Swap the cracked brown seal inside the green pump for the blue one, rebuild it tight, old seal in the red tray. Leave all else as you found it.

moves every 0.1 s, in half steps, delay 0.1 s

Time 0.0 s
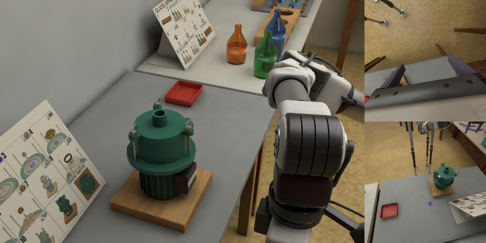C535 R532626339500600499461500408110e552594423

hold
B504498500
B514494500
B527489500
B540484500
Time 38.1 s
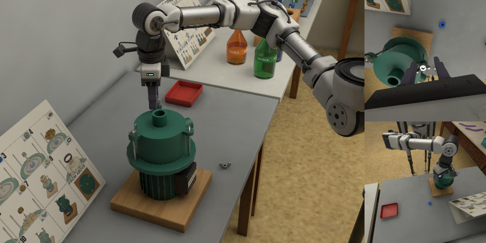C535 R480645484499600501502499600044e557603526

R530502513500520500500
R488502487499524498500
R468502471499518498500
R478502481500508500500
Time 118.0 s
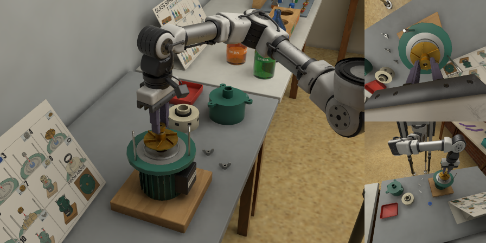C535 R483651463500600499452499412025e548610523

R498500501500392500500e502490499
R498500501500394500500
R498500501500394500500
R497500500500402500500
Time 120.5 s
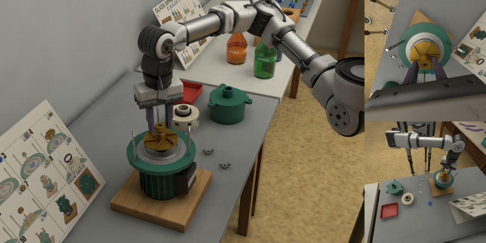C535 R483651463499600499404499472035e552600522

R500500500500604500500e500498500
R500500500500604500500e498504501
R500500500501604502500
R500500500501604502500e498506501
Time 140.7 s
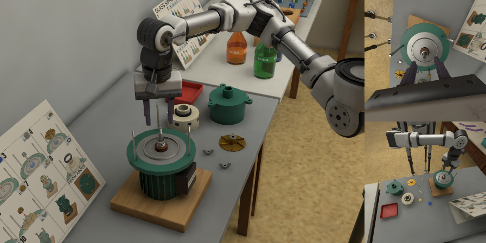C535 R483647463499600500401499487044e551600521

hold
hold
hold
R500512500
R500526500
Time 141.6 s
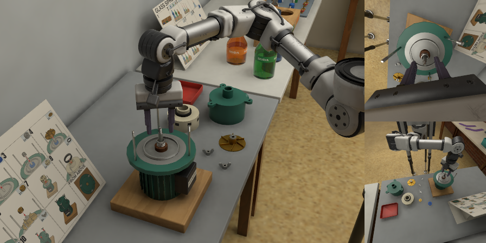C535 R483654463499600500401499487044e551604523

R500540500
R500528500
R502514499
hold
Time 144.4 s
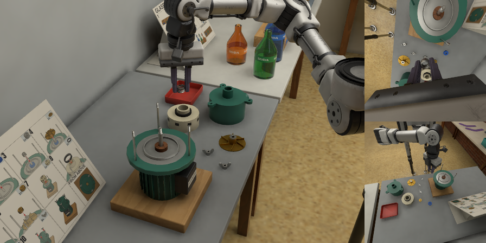C535 R498640493499600499401499487022e574603534

R546504598
R548510597e579492508
R547522595e578490504
R542542586
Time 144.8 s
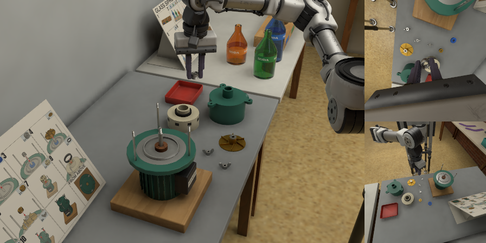C535 R508641514499600499401499487022e591605538

R534566572
R523586550
R514598529
R507604512
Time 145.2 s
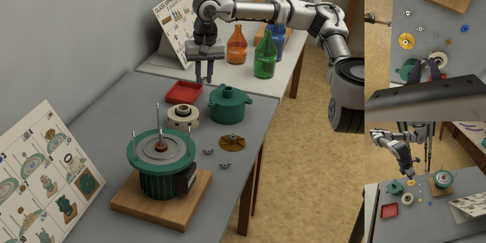C535 R514657528499600499401499487022e603612540

R502608503
R499608498
R499608498500500500500
R500608497
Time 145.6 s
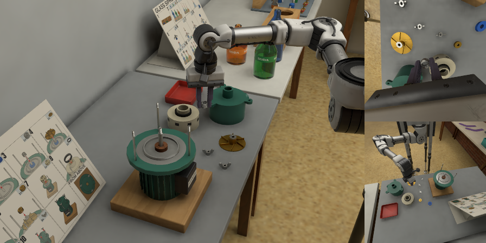C535 R515680529499600499401499487022e605623542

R500604497
R499592498
R500576500
R500554500
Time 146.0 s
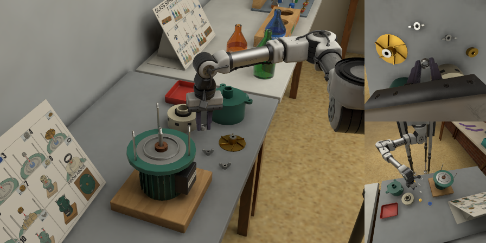C535 R515701529499600499401499487022e604634542

R502534499
R500524500
R500520500
R500512500
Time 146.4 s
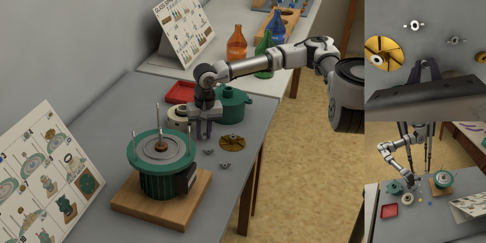C535 R515709529499600499401499487022e604638542

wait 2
R500504500
R500502500500500500522
R500500500
hold
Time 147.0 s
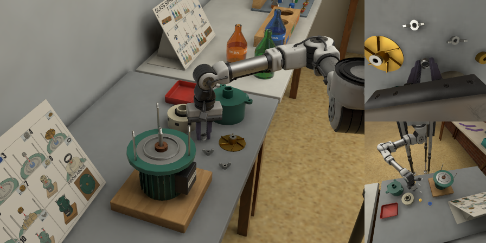C535 R515709529499600500401499487022e604638542

hold
hold
hold
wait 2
R500482500
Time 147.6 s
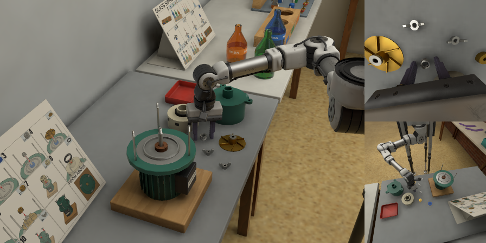C535 R515709529499600500401499487044e604638542

R500458500
R501430502e506472501
R501408502500500500510
R498394501
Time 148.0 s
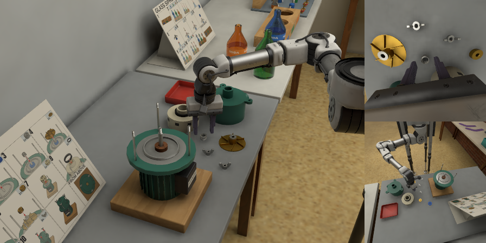C535 R515701529499600500401499487044e604635542

R500390500
R500388500
R500388503
R498388501
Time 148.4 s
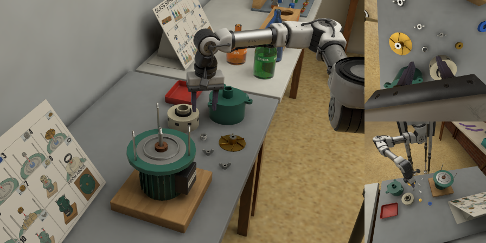C535 R515677529499600500401499487054e605623542

R496390495
R490394480
R482402463
R470422440
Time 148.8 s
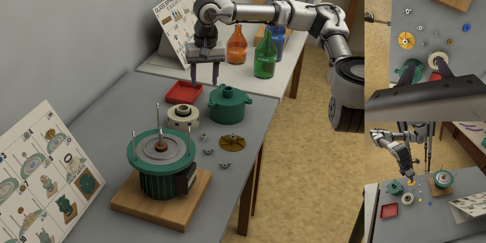C535 R514653527499600500401499487054e603611540

R460444420
R455470407
R453488401
R451498399
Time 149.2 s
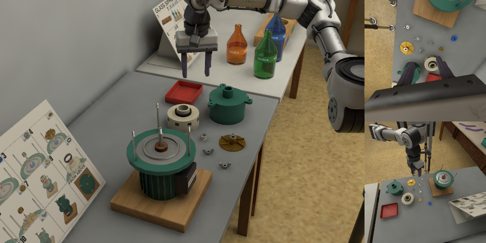C535 R506640511499600500401499487054e591602537

R450500397
R452500396
R451500399
R451500399
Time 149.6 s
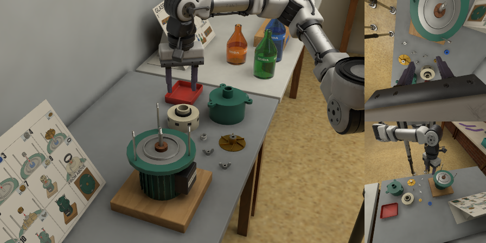C535 R496640489499600500401499487054e574598532

R453502401
R457510410e420514463
R463520425e430528470
R478532454e458526484
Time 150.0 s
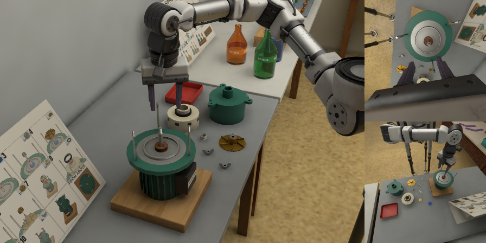C535 R486641468500600500401500487054e557597523

R492534483
R500524500
hold
hold
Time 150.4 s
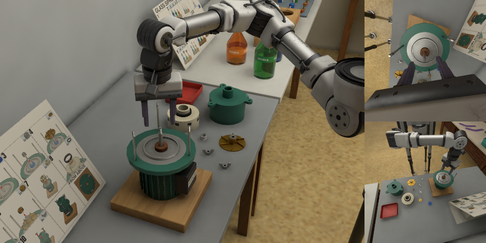C535 R483647463499600500401499487054e551601522

hold
R502514499
R502530499
R500544500
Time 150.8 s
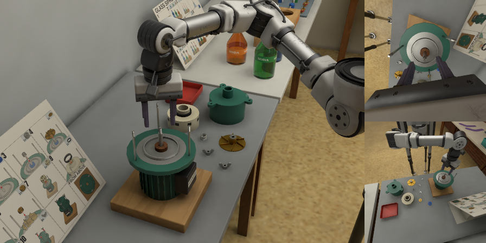C535 R483648463499600499401499487054e551601522

R500552500
R502556499
R500554500
R500546500
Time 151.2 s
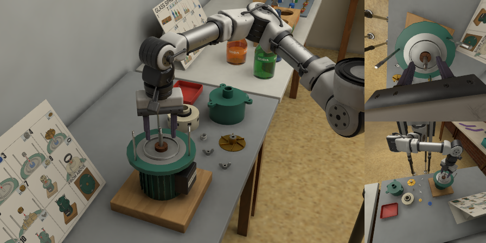C535 R483659463499600500401499487054e550606523

R500534500
R500518500
hold
hold
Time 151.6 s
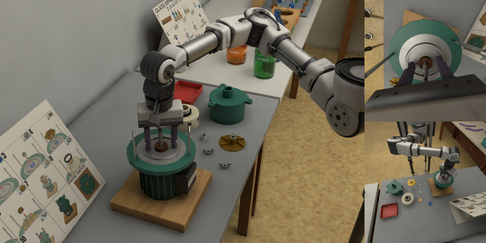C535 R483666463499600500401499487054e550610524

R500500500500500500460
R500500500500500500460
R500500500500500500460
R500500500500500500460
R500500500500500500463
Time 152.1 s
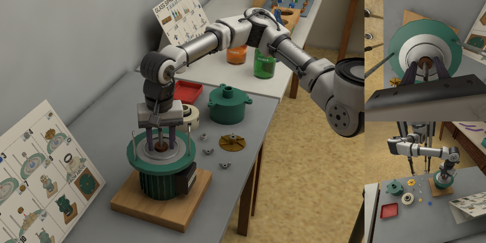C535 R483666463499600500401499487037e550610524

hold
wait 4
R500482500
R500460500
R500434500
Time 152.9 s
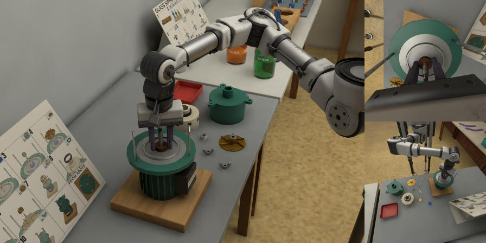C535 R483665463499600500401499487033e550609524

R500414503
R500402507
R502404519
R505436554
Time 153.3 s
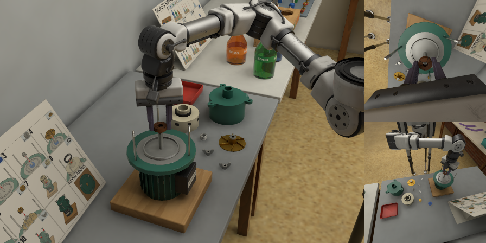C535 R483648463499600499401499487033e551601522

R511474587
R514496605
R515502609
R515502609
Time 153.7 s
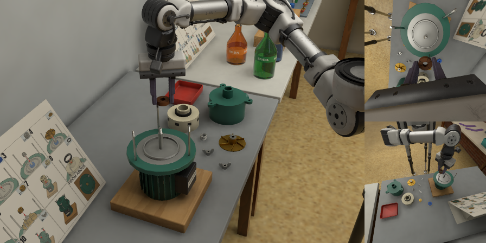C535 R485639479499600499401499487033e560600527

R513502608
R513502608
R513502608
R513502608
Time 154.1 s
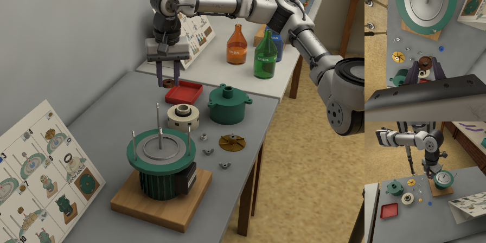C535 R488640502499600499401499487033e571604533

R513502608
R513502608
R513502608502502499500
R513502608
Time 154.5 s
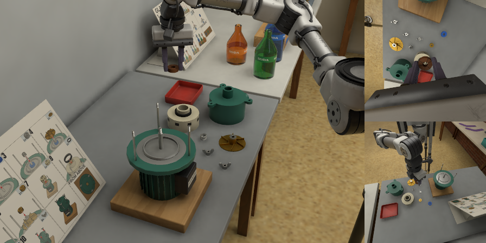C535 R491640525499600499401499487033e578606536

R513502608
R515502606
R513502608
R513502608
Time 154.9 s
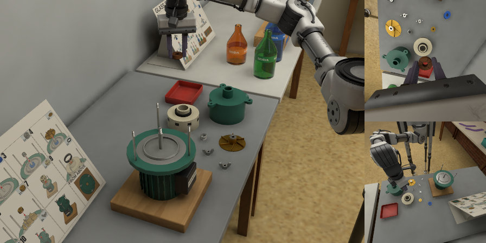C535 R494640548499600499401499487033e580608537

R513502608
R512504606502500499500
R512510606
R511526602
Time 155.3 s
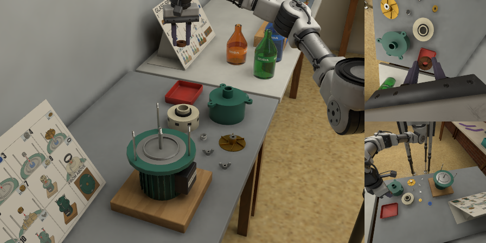C535 R497641571499600499401499488033e576609536

R511544592
R508568574
R504588552
R502602529
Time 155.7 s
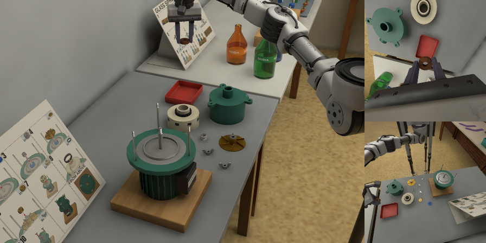C535 R500650591499600499401499488033e567613534

R498608511500498500500
R500608503
R499608498
R499602498
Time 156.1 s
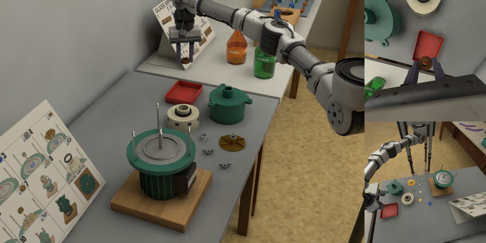C535 R500672595500600499401499487033e568624536

R499594498
R500570500
R500546500
R500522500
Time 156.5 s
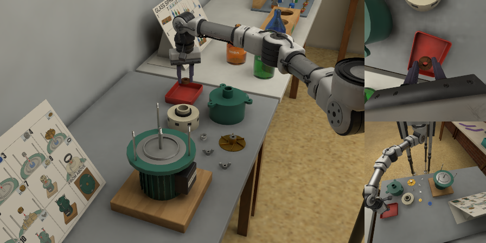C535 R500692595500600499401499487033e570634537

hold
hold
hold
R500514500
R500530500
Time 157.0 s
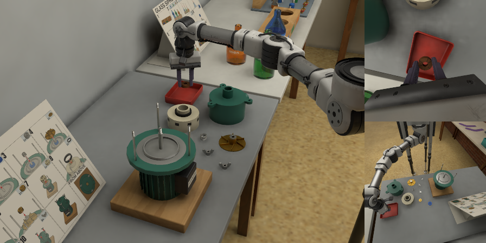C535 R500694595499600499401499487033e570635537

R500546500
R500552500
R500544500
R499530498
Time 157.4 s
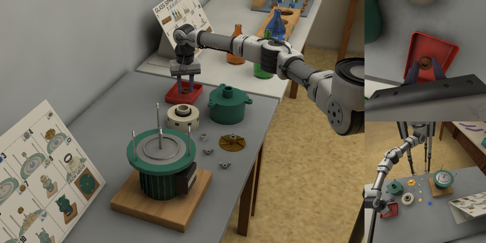C535 R500703595500600499401499487033e569639537

R500520500
R500518500
R500512500
hold
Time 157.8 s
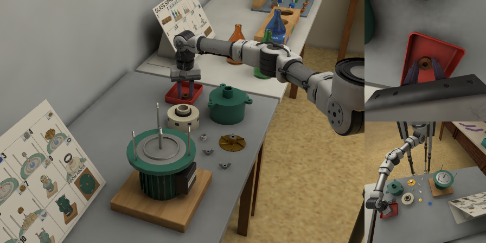C535 R500707595499600499401499487033e569642537

hold
R500504500
R502500499499500498511
R502498499
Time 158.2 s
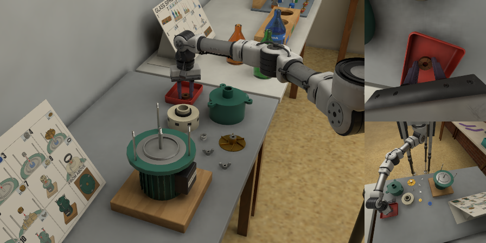C535 R500707595499600499401499487033e569642537

R502498499500500500500
R500498500
hold
hold
hold
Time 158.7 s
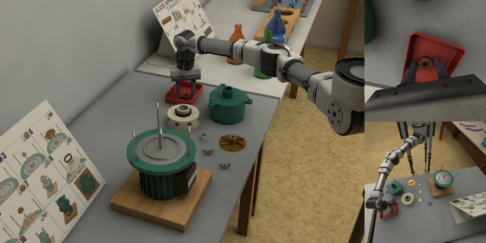C535 R500707595499600499401499487044e569641537

hold
R500482500
R501460502
R501430502
R499408498
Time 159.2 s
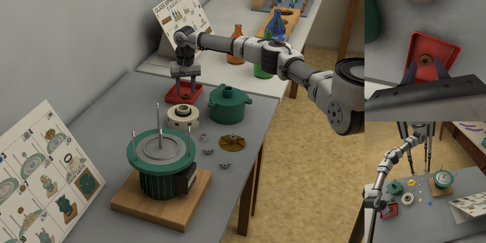C535 R500701595499600499401499487044e570639537

R493398490
R486402475500502500500
R475426446500504500500
R463452420500504500510
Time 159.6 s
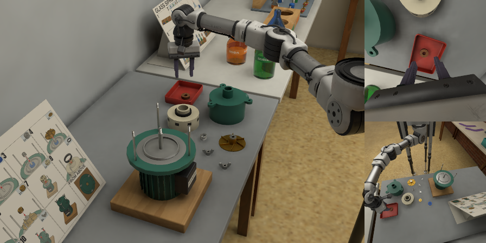C535 R498681591499600500401499488044e571629538

R456478405500504500500
R454494402500506500500
R453500401
R451500399498504501500e485510496
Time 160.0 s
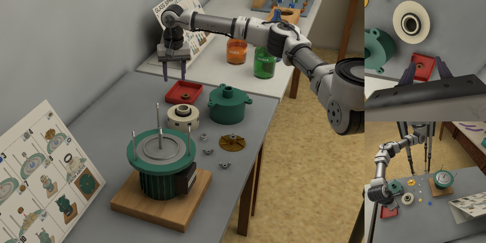C535 R489676571499600500400499492054e574626538

R453500398498506501500e481508494
R453502398498506501500
R451500399500506500500
R451500399
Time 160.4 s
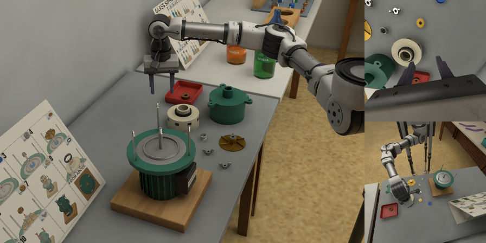C535 R479677549499600500400499495054e569626537

R454500399499504498500
R454500399498506501500
R453502401498506501500
R455510404500506500500
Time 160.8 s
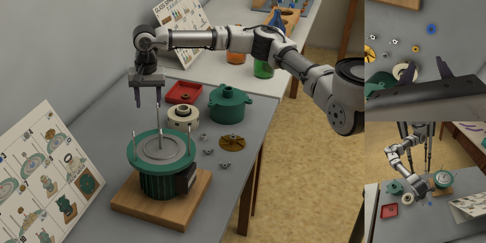C535 R469677528499600500400499500054e560626533

R464540422500506500500
R475572444500506500500
R487590472498506501500
R496592491498504501500
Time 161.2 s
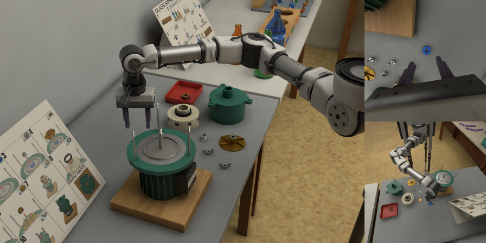C535 R462687513500600500400500504054e551629529

R502574499
R502548499
R500524500
hold
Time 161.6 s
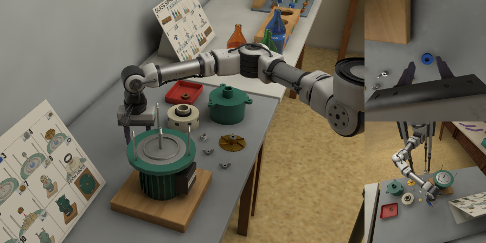C535 R462701512499600499400499506054e551637528

hold
hold
R496514505
R493528510
R494536509
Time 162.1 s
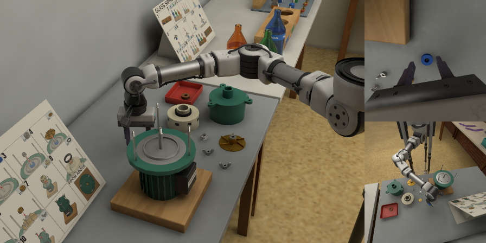C535 R461702513499600499400499506054e551638528

R498534504
R500520500
R500506500
hold
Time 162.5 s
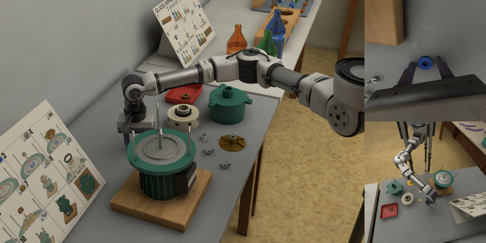C535 R460709514499600499400499506054e550641527

R500500500500500500496
hold
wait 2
R500500500500500500496
hold
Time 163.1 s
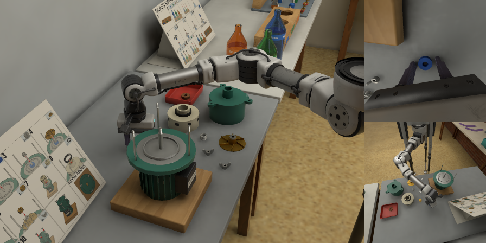C535 R460709514499600499400499505050e550641527

R500500500500500500496
hold
R500500500500500500496
hold
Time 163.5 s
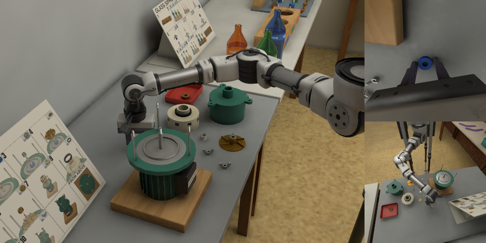C535 R460709514499600499400499505042e550641527

R500500500500500500496
hold
R500500500500500500496
hold
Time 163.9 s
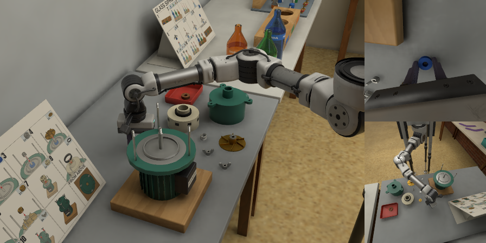C535 R460709514499600499400499505034e550641527

R500500500500500500496
hold
R500500500500500500496
R500500500500500500505
hold
R500498500
R500482500
R500460500500502500500
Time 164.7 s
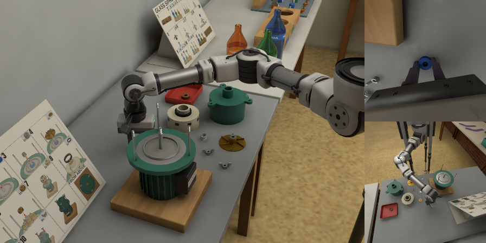C535 R460709514499600499400499505030e550641527

R500432500500504500500e500474503
R500412503500508500500
R500398503500510500500
R500392500500512500500
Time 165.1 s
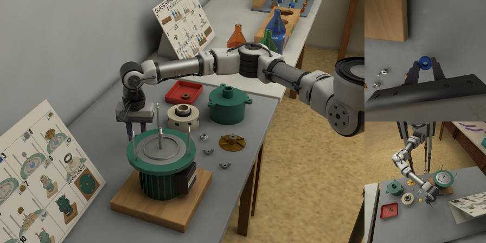C535 R460696514499600499400499509030e550636528

R500390500502512499500
R498390501502512499500
R499390498500512500500
R500392497499512498500
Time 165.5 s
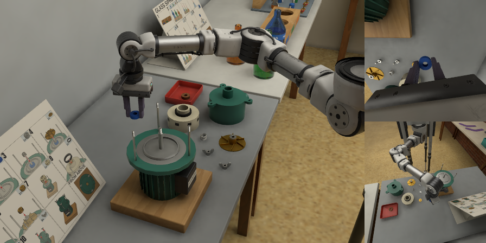C535 R460672514499600500401499517030e550623527

R506394488500512500500
R511398474500514500500
R523414450500514500500
R531434429500514500500
